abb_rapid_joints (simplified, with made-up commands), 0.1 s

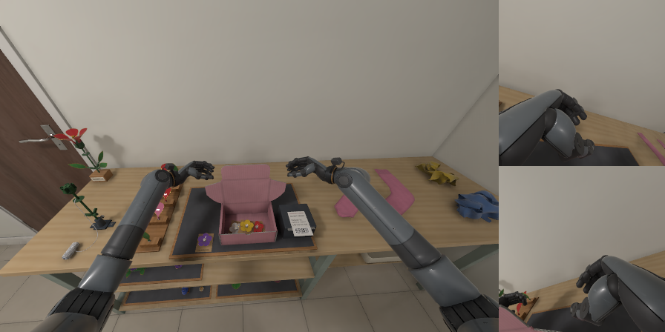R joints 16 47 -11 106 77 -40 48, 644 -192 215, 14 90 -42, 99 -15 1, 28, tips 17 24 124, 26 69 125, 6 69 124, -15 69 121. L joints 25 26 -7 86 73 -48 32, 700 143 169, 9 -92 -38, -100 -10 0, 38, tips 17 -20 124, 26 -74 124, 6 -74 125, -15 -74 121. Torso joints 670. Base. Camera 136 -4 638, 79 -3 -61, -4 -100 0
T_ROB_R: MoveAbsJ [15.5,47.2,-11.4,105.6,77.1,-39.5,48.0], v10, fine, tool0;
T_ROB_R: g_MoveTo 28.0;
T_ROB_R: Set_thumb [17.3,24.4,123.7];
T_ROB_R: Set_index [25.5,69.1,124.6];
T_ROB_R: Set_middle [5.6,68.8,124.5];
T_ROB_R: Set_ring [-14.6,69.2,121.2];
T_ROB_L: MoveAbsJ [25.2,25.8,-6.8,86.3,73.4,-47.9,32.1], v10, fine, tool0;
T_ROB_L: g_MoveTo 37.7;
T_ROB_L: Set_thumb [16.8,-19.6,123.9];
T_ROB_L: Set_index [26.0,-73.7,124.5];
T_ROB_L: Set_middle [5.6,-74.1,124.7];
T_ROB_L: Set_ring [-15.0,-74.2,121.4];
Set_torso [670.2];
Set_base [0.0,0.0,0.0];

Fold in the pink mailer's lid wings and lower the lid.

T_ROB_R: MoveAbsJ [16.6,46.7,-12.0,104.1,77.3,-39.6,47.5], v300, fine, tool0;
T_ROB_R: g_MoveTo 27.9;
T_ROB_R: Set_thumb [17.2,24.3,124.1];
T_ROB_R: Set_index [25.5,69.7,124.8];
T_ROB_R: Set_middle [5.6,68.4,124.6];
T_ROB_R: Set_ring [-14.9,69.1,121.3];
T_ROB_L: MoveAbsJ [26.2,25.6,-6.9,84.3,73.8,-47.8,31.3], v300, fine, tool0;
T_ROB_L: Set_index [25.9,-73.8,125.0];
T_ROB_L: Set_middle [5.6,-74.0,124.3];
T_ROB_L: Set_ring [-15.5,-74.5,121.3];
Set_base [-40.7,0.0,-0.1];
